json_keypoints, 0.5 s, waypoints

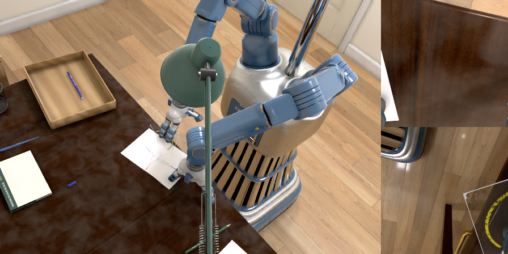R 441 -96 25, -5 0 -100, 97 22 -5, 115, tips 0 -72 115, 15 70 118, -15 71 117. L 564 131 24, -2 6 -100, -25 97 6, 115, tips 0 72 116, 15 -71 117, -15 -71 117. Camera 1138 578 1175, -48 -42 -77, -76 63 13
{"right": {"points": [446.8, -96.0, 144.5, 375.6, -111.5, 27.7, 506.7, -81.5, 21.5], "thumb": [0.0, -71.8, 115.4], "index": [15.2, 70.3, 117.5], "middle": [-15.1, 70.8, 117.5]}, "left": {"points": [566.0, 123.8, 143.9, 547.1, 195.7, 28.1, 580.8, 65.6, 20.1], "thumb": [0.0, 71.8, 115.6], "index": [14.8, -71.5, 117.1], "middle": [-14.7, -70.6, 117.2]}}

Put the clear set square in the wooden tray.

{"right": {"points": [423.1, -98.4, 143.6, 396.6, -104.2, 16.2, 493.5, -82.7, 35.2], "thumb": [0.0, -51.5, 115.8], "index": [15.2, 48.0, 117.2], "middle": [-15.1, 49.5, 117.4]}, "left": {"points": [566.0, 122.8, 141.8, 546.8, 195.7, 26.7, 580.6, 65.7, 17.5], "thumb": [0.0, 72.0, 115.6], "index": [15.8, -69.1, 117.2], "middle": [-14.4, -70.2, 117.2]}}
